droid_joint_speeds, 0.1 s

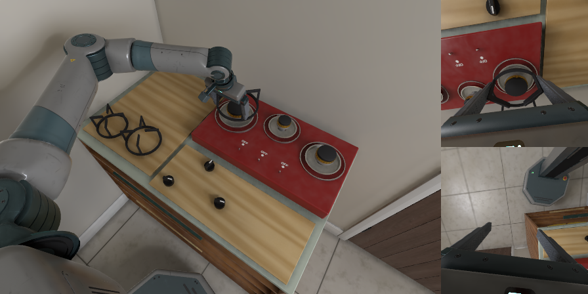R joints 90 75 -66 141 -71 105 -111, 361 -356 296, -1 0 -100, 0 100 0, 128. L joints 88 56 -92 99 72 -77 61, 685 392 162, 29 9 -95, -27 96 0, 121. Torso joints 711. Base. Camera 256 -64 827, 36 43 -83, 77 -64 0

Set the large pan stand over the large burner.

[0.00, 0.00, 0.00, 0.00, 0.00, 0.00, 0.00, 0.00, -0.13, -0.01, -0.03, -0.05, -0.09, 0.13, 0.01, 0.16, -0.001, 0.000, 0.000, 0.00]
